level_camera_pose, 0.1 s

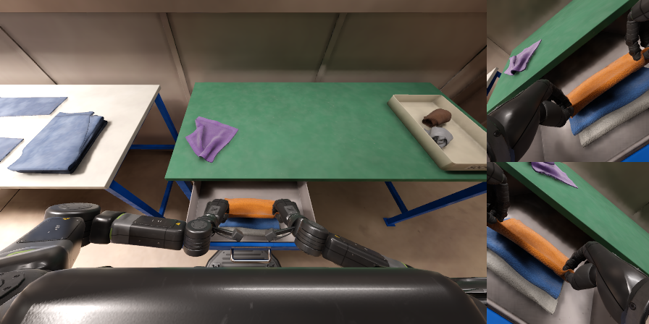R 128 649 194, -12 99 5, -12 -7 99, 0, tips 8 45 122, 18 56 125, 4 61 126, -13 51 122, -27 53 109. L -68 650 194, 12 99 5, -13 7 -99, 0, tips 18 -47 121, 17 -61 126, 3 -55 124, -13 -52 122, -28 -54 110. Base. Head 0 54. Camera 1415, 0 82 57, 100 0 0
R532662299488599505488493599000t500500500i500500500m500500500r500500500l500500500 L483662299512599505487507401000t500500500i500500500m500500500r500500500l500500500 B500500500 E500500

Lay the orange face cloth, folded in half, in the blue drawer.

R532664298488599502488496599000t511527486i501480491m501487494l499500500 L483664298512599502488504401000t502476486i503522491m501506496
